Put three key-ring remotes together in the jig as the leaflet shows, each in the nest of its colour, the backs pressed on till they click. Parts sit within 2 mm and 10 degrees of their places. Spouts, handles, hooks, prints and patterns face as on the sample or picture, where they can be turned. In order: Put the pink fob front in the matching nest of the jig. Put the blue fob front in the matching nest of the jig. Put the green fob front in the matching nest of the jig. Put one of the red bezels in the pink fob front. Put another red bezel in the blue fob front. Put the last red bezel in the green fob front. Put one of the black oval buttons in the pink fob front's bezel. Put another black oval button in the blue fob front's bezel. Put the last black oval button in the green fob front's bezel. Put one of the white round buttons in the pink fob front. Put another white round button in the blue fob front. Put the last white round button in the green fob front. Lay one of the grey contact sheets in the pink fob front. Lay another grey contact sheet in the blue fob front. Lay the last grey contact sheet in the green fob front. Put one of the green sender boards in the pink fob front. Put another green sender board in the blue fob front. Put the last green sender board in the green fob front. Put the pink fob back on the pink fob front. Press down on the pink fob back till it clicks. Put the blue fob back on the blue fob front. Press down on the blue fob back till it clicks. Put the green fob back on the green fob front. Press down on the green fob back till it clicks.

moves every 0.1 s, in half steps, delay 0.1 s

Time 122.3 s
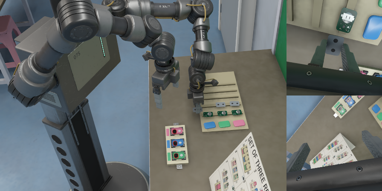C543 R495739491500600500551500586110e439639468 L525832560500600500502500400031e536730611

L420500421
L425500426500502500500e497518401
L434502435e492516406
L446506449e489516426
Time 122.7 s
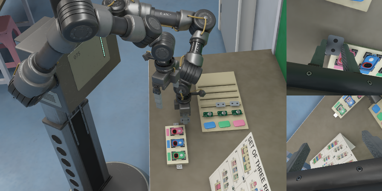C543 R495739491500600500551500586110e439639468 L509832545500600500501500400031e536735592

L460510465
L477514479
L489516489
L497518496
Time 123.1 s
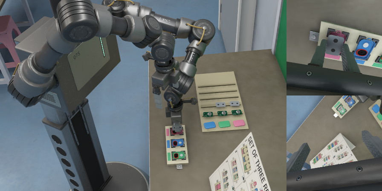C543 R495739490500600500551500586110e439639468 L501833537500600500500500400031e534738581

L498514500
L500510500
L500504500
hold
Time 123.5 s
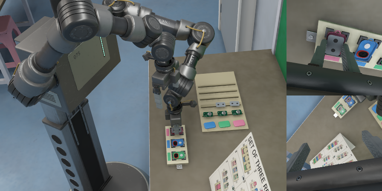C543 R495739491500600500551500586110e439639468 L500836536500600500500500400031e533740580

hold
hold
L500500500500500500506
hold
hold
